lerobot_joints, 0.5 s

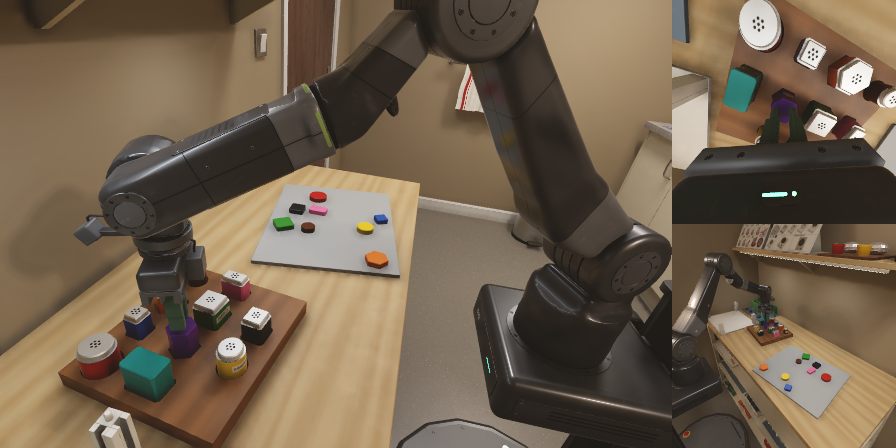R joints -23 53 62 0 65 2, 657 185 95, 0 0 -100, 36 -93 0, 13. Torso joints 499. Camera 384 537 497, 13 -86 -50, -98 -20 8
{"j1.pos": -23.2, "j2.pos": 53.3, "j3.pos": 61.7, "j4.pos": 0.0, "j5.pos": 65.1, "j6.pos": 1.9, "grip.pos": 12, "t1.pos": 498.6}

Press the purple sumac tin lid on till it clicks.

{"j1.pos": -23.2, "j2.pos": 54.2, "j3.pos": 62.1, "j4.pos": 0.0, "j5.pos": 63.7, "j6.pos": 1.9, "grip.pos": 12, "t1.pos": 498.6}
